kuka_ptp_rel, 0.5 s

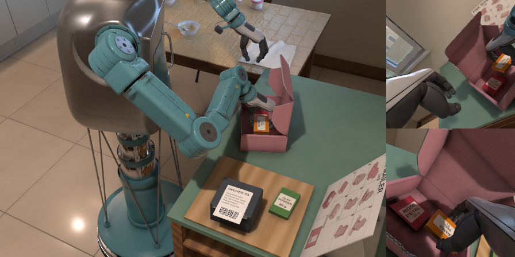R joints 52 19 -75 103 13 -87 75, 470 -34 867, 2 -1 -100, 100 0 2, 47, tips 15 11 124, 21 73 125, 4 73 125. L joints 57 56 -63 136 35 -81 62, 433 186 991, 7 -1 -100, -98 18 -7, 22, tips 16 -28 124, 21 -66 125, 5 -65 125. Torso joints 345. Base. Camera 345 -1098 1780, -8 74 -66, 100 9 -2

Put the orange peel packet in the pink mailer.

R: PTP_REL {A1 -2.12, A2 -0.93, A3 -2.64, A4 -6.69, A5 -2.91, A6 6.67, A7 1.71}
R: GRIP(32.2)
L: PTP_REL {A1 0.04, A2 0.04, A3 0.05, A4 -0.06, A5 0.11, A6 0.07, A7 -0.06}
L: GRIP(21.9)
